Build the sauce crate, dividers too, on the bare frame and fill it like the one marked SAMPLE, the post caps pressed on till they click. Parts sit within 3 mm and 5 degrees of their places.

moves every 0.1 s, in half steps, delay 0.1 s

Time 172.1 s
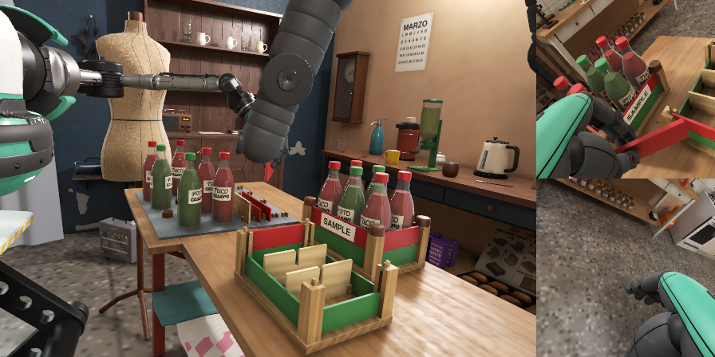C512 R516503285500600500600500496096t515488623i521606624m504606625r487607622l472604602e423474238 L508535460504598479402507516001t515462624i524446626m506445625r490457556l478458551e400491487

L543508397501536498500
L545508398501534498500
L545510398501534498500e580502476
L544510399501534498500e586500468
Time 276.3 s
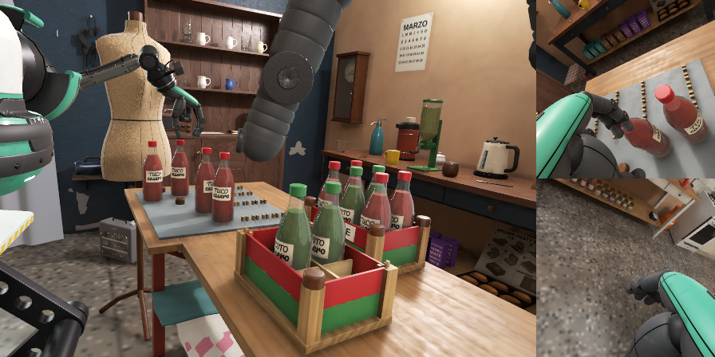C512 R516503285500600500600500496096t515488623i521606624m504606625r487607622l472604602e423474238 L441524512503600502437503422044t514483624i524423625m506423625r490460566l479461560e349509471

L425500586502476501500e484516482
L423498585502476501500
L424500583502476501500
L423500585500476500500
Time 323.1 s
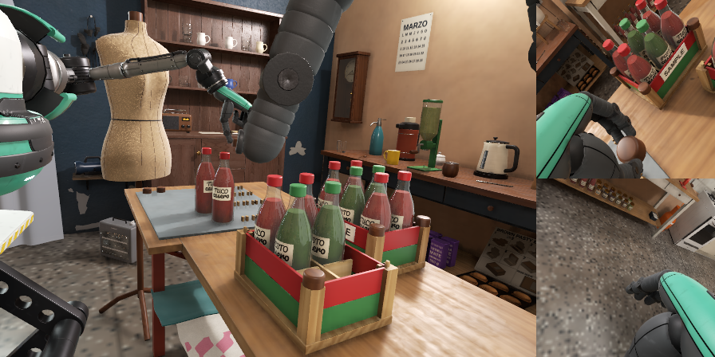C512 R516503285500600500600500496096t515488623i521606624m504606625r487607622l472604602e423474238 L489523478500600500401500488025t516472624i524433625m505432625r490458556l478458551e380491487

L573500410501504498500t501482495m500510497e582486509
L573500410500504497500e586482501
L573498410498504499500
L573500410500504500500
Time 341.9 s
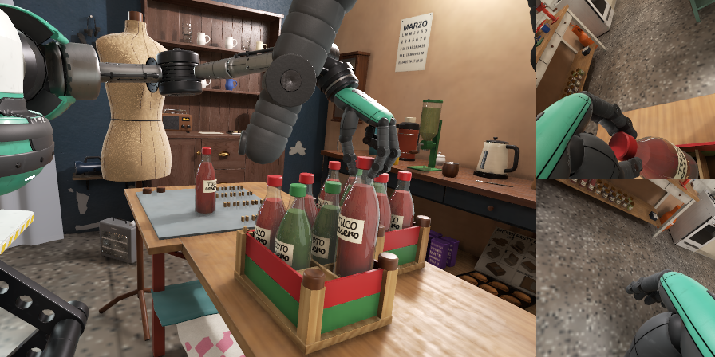C512 R516503285500600500600500496096t515488623i521606624m504606625r487607622l472604602e423474238 L543523399503600498420504559020t516470624i524436625m507435625r490457556l478458551e451488456

L498538499
L498540499
L497538498e498514503
L497532498e498510503
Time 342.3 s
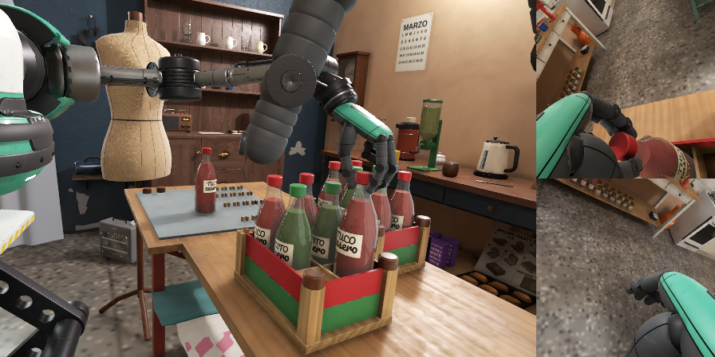C512 R516503285500600500600500496096t515488623i521606624m504606625r487607622l472604602e423474238 L543532399503600498420503559020t516470624i524436625m507435625r490457556l478458551e451492457

L498522499e499508502
L498516499e500508500
L498508499e500504500
L498510499t502477492i497512496m500511496e500502500
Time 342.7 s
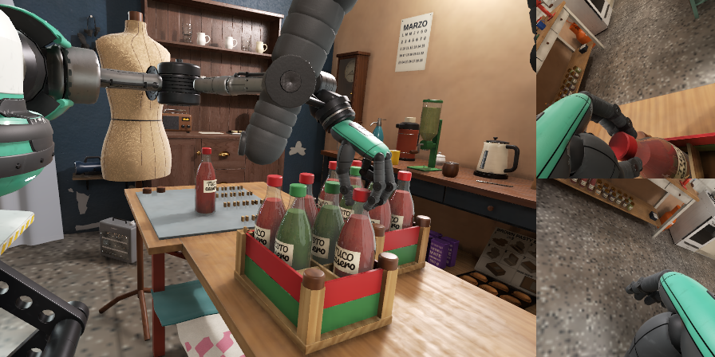C512 R516503285500600500600500496096t515488623i521606624m504606625r487607622l472604602e423474238 L543538399503600498420504559020t516470624i524436625m507435625r490457556l478458551e451494457

Lt500492498i499504499m500504499
L499504502t500501500i500499500m500499500
Lt500501500i500499500m500499500
Lt500502500i500499500m500498500
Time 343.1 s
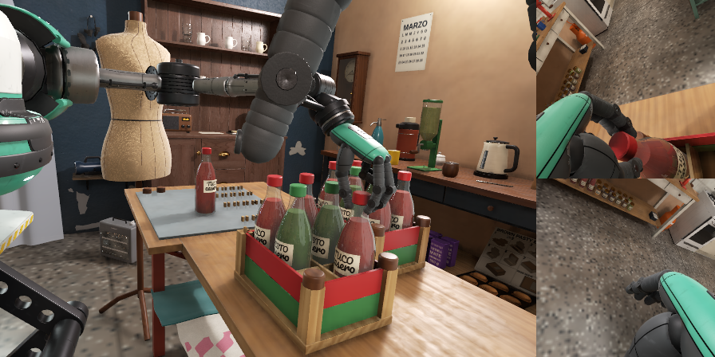C512 R515503285500600500600500496096t515488623i521606624m504606625r487607622l472604602e423474238 L543538398504600498420504559023t516472624i524434625m506433625r490457556l478458551e451493457

Lt500502500i500498500m500498500
Lt500507500i500495500m500494500r500501501l500501501
Lt499509500i499491500m500492500r501503503
L499500502t499507500i499491499m500494500r500502506l501502505
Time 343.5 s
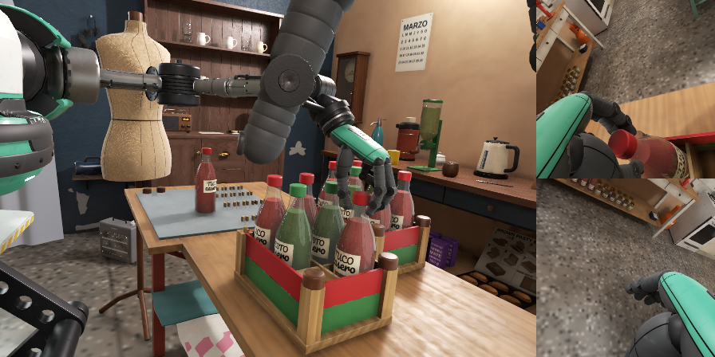C512 R516503285500600500600500496096t515488623i521606624m504606625r487607622l472604602e423474238 L543539399503600498420504559035t516478624i524428626m506427625r490459557l478459551e451494457

Li499497500m500498500l501501504
Li500501500r500500503
Lr500500502l501501503
Lr500500502
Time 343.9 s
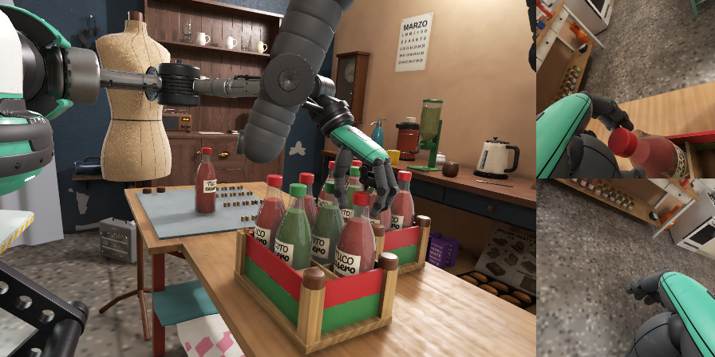C512 R516503285500600500600500496096t515488623i521606624m504606625r487607622l472604602e423474238 L543539399503600498420504559041t515482624i524425625m506425625r490460564l479461557e451494457

Lt500499500r500500502l500501503
Lr500500502
Lr500500502
L499494494l500499501
L499492492t500498500i500503500m500503500
L499492492t500492500i500509500m500509500
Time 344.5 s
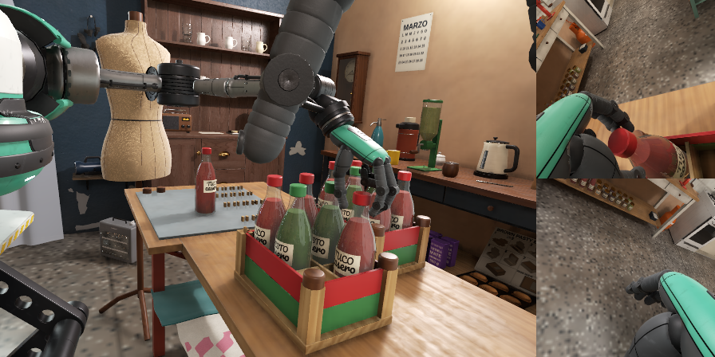C512 R516503285500600500600500496096t515488623i521606624m504606625r487607622l472604602e423474238 L543538398503600498420504559039t515480624i524426625m506426625r490460566l478461559e451493457

Lt500488500i500512500m500512500
Lt500489500i500508500m500507500
Lt500493498i499503499m500504498r500500499l501500499
Lt502479492i498508496m499510494r500500497l501500498
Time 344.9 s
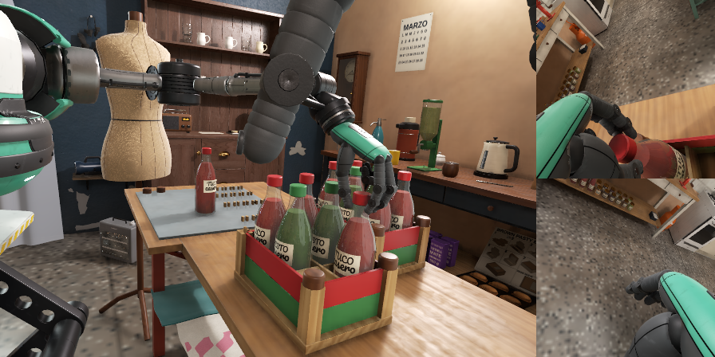C512 R516503285500600500600500496096t515488623i521606624m504606625r487607622l472604602e423474238 L543538397503600498420504559023t515472625i524436626m507433626r490460566l479461559e451493456

Lt503469486i498514494m499516492l501500497
Lt503476491i499510496m499513494r500500497
Lt502476491i499512496m500515494r500500497l500500498
L500494500i498512497m500515495r500500497l500500498
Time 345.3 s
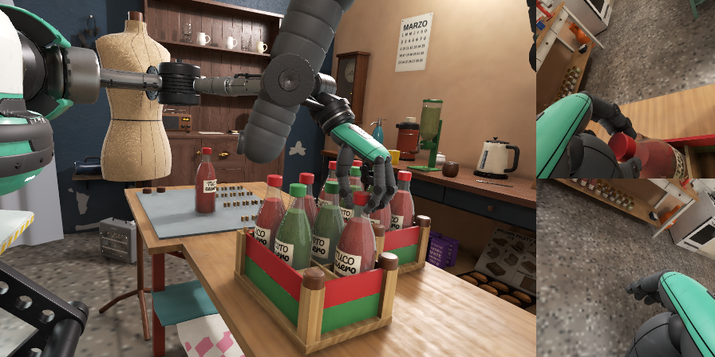C512 R516503285500600500600500496096t515488623i521606624m504606625r487607622l472604602e423474238 L543538397503600498420504559020t516470623i524436624m506433625r490460563l479461556e451493456

L500492500r500500497l500500498
L500490500
L500488503t503472489i498513495m499517493r500499497l500499498
L499488504t503468486i498515494m499519492l500499498
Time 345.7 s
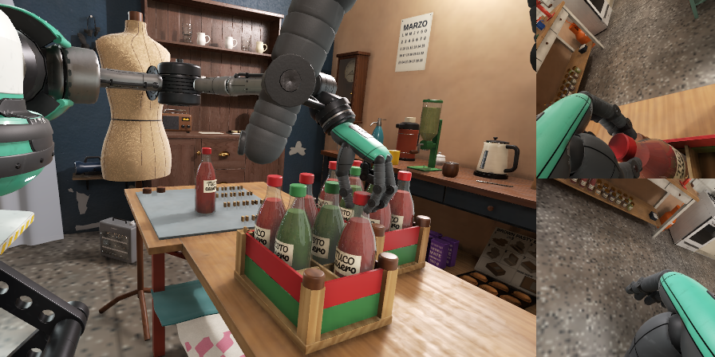C512 R516503285500600500600500496096t515488623i521606624m504606625r487607622l472604602e423474238 L543538397503600498420504559020t516471624i523437625m507433625r490460560l479460554e451493456

L499490504t504464483i498517493m499520490l500499498
Lr500499498l500499498
Li497516494
Lr500499499l500499499
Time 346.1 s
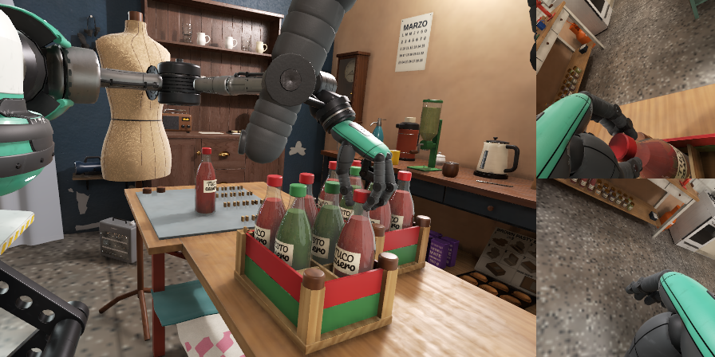C512 R516503285500600500600500496096t515488623i521606624m504606625r487607622l472604602e423474238 L544537398503600498420504559020t516470624i525438625m507434625r490459557l478459552e451493457

Lt503465484m498520491r499498499
Lt503466485i497515494m498519491
hold
L497492500t503468486i498515495
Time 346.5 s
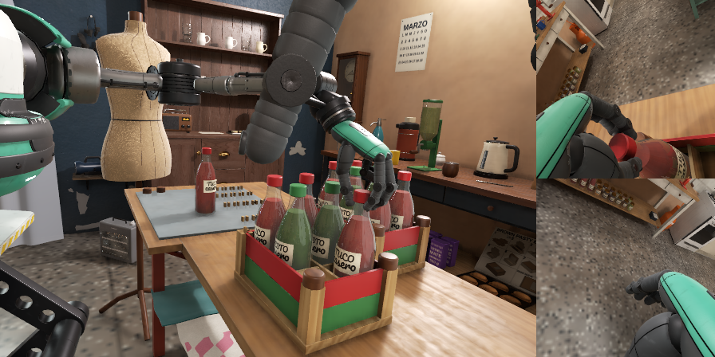C512 R516503285500600500600500496096t515488623i521606624m504606625r487607622l472604602e423474238 L544537398503600498420504559020t516470624i523437625m506434625r490457556l478458551e451493457

hold
L499494502
L500498500
Lt502469487i498514495m499518492
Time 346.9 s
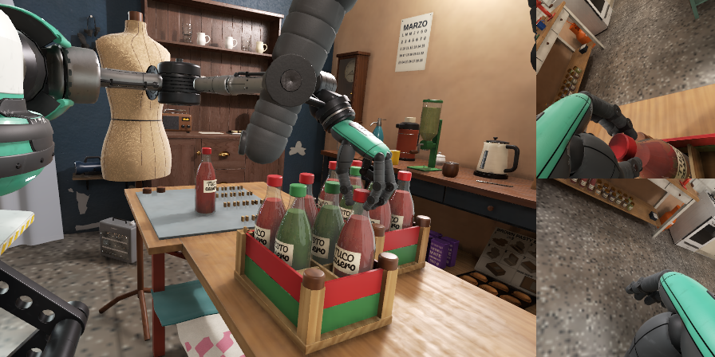C512 R516503285500600500600500496096t515488623i521606624m504606625r487607622l472604602e423474238 L544537398503600498420504559020t516471624i524437625m506434625r490457556l478458551e451493457

L498500499t502470487i498513495m499517492
L497508500t501477492i498510497m500513495
Lt500492498i499503499m500505498
Lt500501500i500499500m500499500
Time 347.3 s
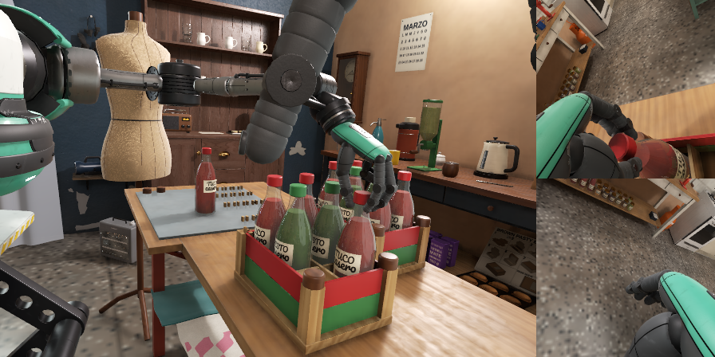C512 R515503285500600500600500496096t515488623i521606624m504606625r487607622l472604602e423474238 L543538398504600498420504559021t516471624i524437625m506434625r490457556l478458551e451494457

Lt500501500i500499500m500499500
Lt500501500i500498500m500498500
L502504501t500502500i500498500m500498500
Lt500506500i500494500m500494500r500501501l500501501
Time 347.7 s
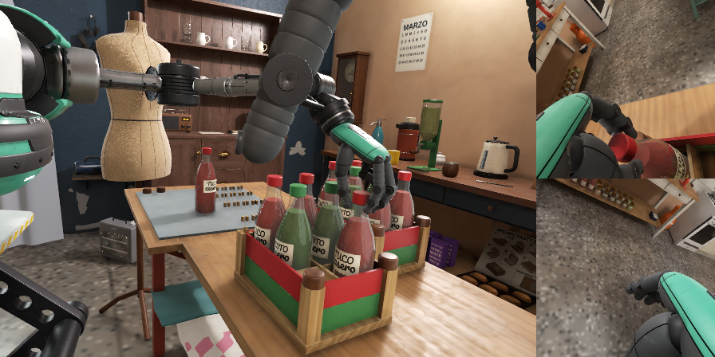C512 R516503285500600500600500496096t515488623i521606624m504606625r487607622l472604602e423474238 L543538398503600498420504559025t516473624i524435625m506432625r490457556l478458551e451494457

Lt500509500i499490500m500493500r500501502
Lt499507500i499492500m500496500r500502506l501502505
Lt499503500i500496500r500501504l501501503
Ll501501506
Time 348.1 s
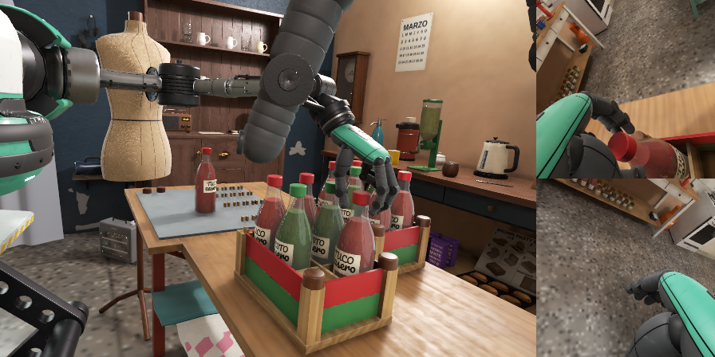C512 R516503285500600500600500496096t515488623i521606624m504606625r487607622l472604602e423474238 L544539398503600498420504559041t515481624i524426625m506425626r490459560l478460554e451494457

Lr501502503
Lr501502503l501501504
Lr500501503l500500502
Ll500500501
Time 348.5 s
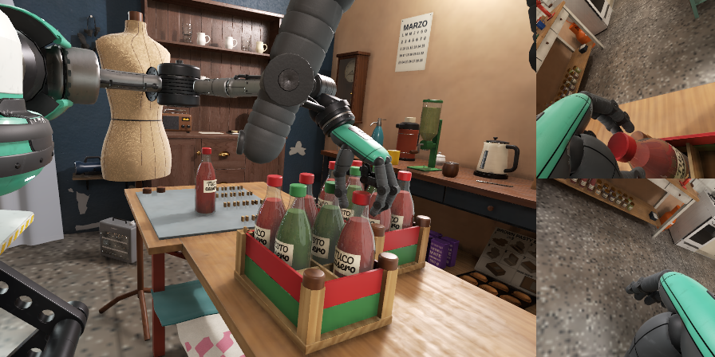C512 R516503285500600500600500496096t515488623i521606624m504606625r487607622l472604602e423474238 L544539398503600498420504559041t515481624i524426625m506426626r491461564l479461559e451494457

Lr500499501
Lr500499501
Lr500499501
L502500501r500500501
Lr500500501
hold
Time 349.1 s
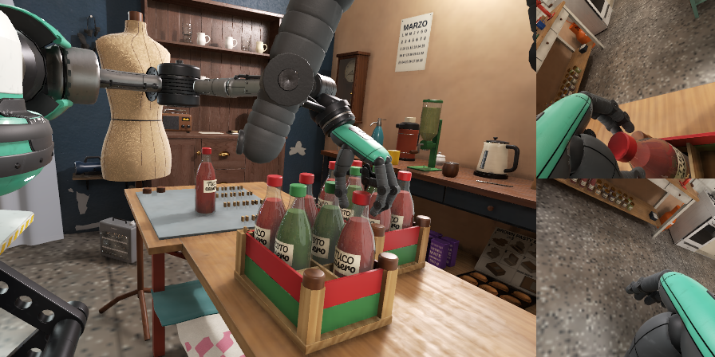C512 R516503285500600500600500496096t515488623i521606624m504606625r487607622l472604602e423474238 L544539398503600498420504559041t515481624i524426625m506426626r490460566l478461560e451494456

hold
L497476500
L499454502
L496434505
L491434511t500501500i500498500m500498500
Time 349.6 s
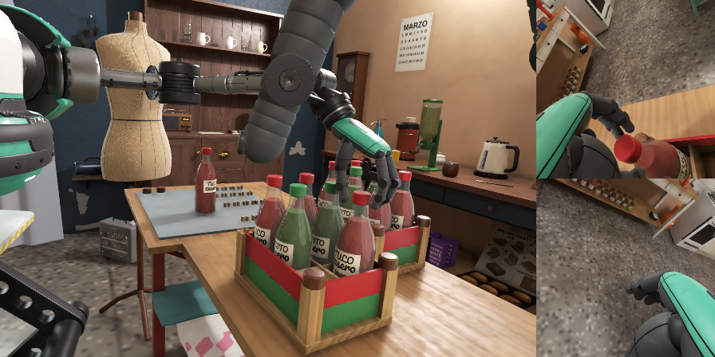C512 R516503285500600500600500496096t515488623i521606624m504606625r487607622l472604602e423474238 L544533399503600498420504559041t515481624i524426625m506426626r490460566l478461560e451491457

L476442534e475472529
L460460560e456480549
L446478582500498500500t500501500
L438494591
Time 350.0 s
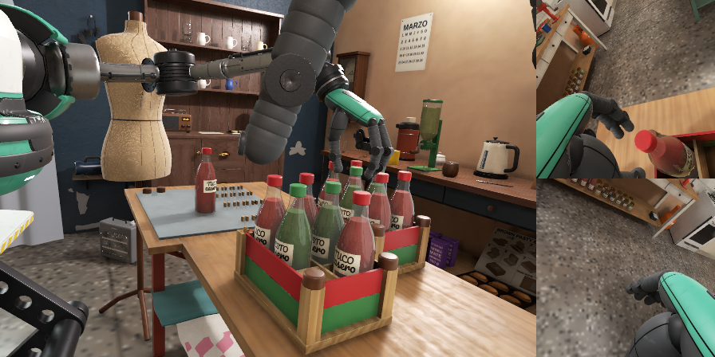C512 R516503285500600500600500496096t515488623i521606624m504606625r487607622l472604602e423474238 L536522409504600498419504559043t515482624i524424625m506424626r490460566l478461560e443487466

L436500595
L437502593500498503500
L438500591e420504549
L435502592e420502544
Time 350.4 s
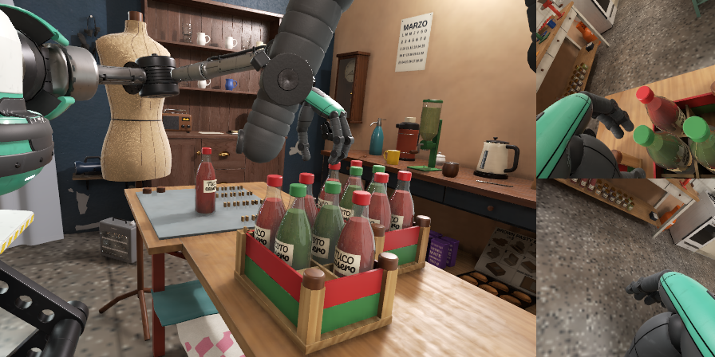C512 R516503285500600500600500496096t515488623i521606624m504606625r487607622l472604602e423474238 L525522426504600498419504558044t515482624i524424625m506424626r490460566l478461560e428489478

L435500592500498500500e419506538
L437502593e422508531
L439500594499498502500e422504525
L437500593
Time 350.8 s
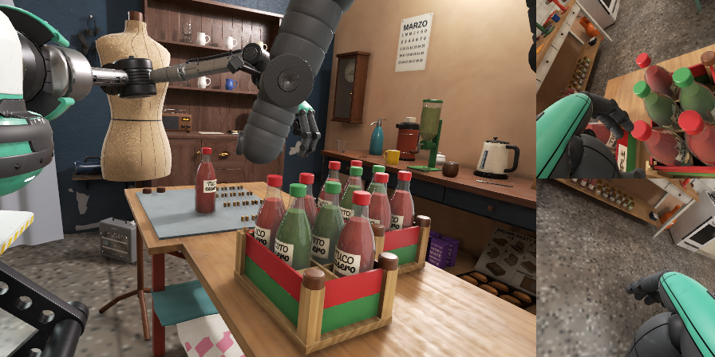C512 R516503285500600500600500496096t515488623i521606624m504606625r487607622l472604602e423474238 L512522445505600498418505557044t515482624i524424625m506424626r490460566l478461560e411490485

L437502593500498503500
L437500593
L437500593500498500500
L438500591500498500500
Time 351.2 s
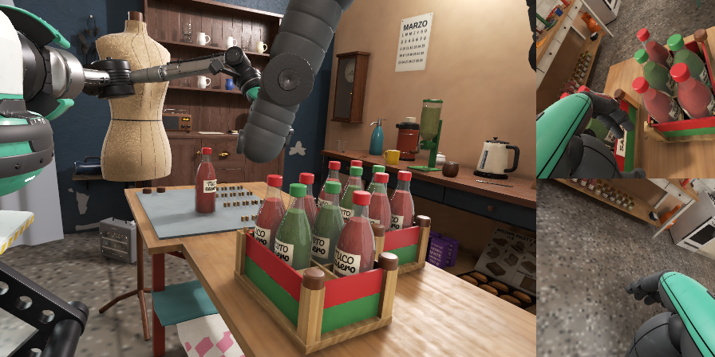C512 R516503285500600500600500496096t515488623i521606624m504606625r487607622l472604602e423474238 L499523464504600498417504556044t515482624i524424625m506424626r490460566l478461560e396492487

L438500591
L438500591500498503500
L437502593
L437500593500498500500
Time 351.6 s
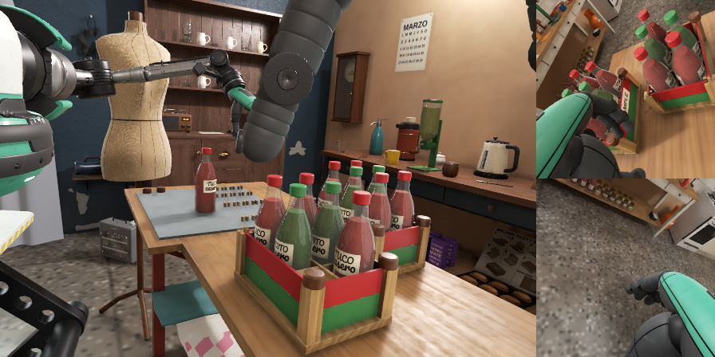C512 R516503285500600500600500496096t515488623i521606624m504606625r487607622l472604602e423474238 L487523483504600498416504555044t515482624i524424625m506424626r490460566l478461560e385492487

L437500593500498500500
L438500591
L438500591502496501500
L438500591
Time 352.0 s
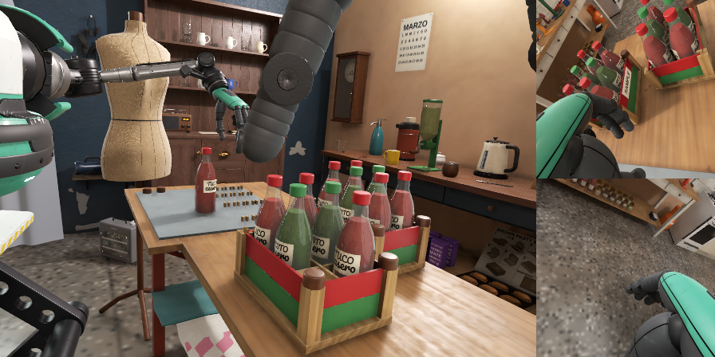C512 R516503285500600500600500496096t515488623i521606624m504606625r487607622l472604602e423474238 L474523502504600498416505554044t515482624i524424625m506424626r490460566l478461560e378492486

L437500593
L438500591499498502500
L441506588
L445514579
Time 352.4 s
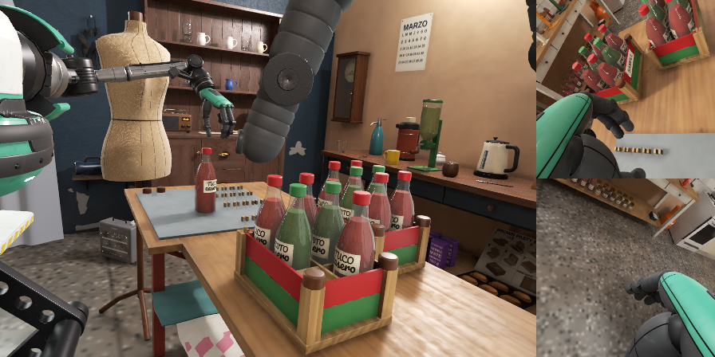C512 R516503285500600500600500496096t515488623i521606624m504606625r487607622l472604602e423474238 L461523521504600498415505552044t515482624i524424625m506424626r490460566l478461560e378492486

L464526553
L482534526502498501500
L497526508
L499510502
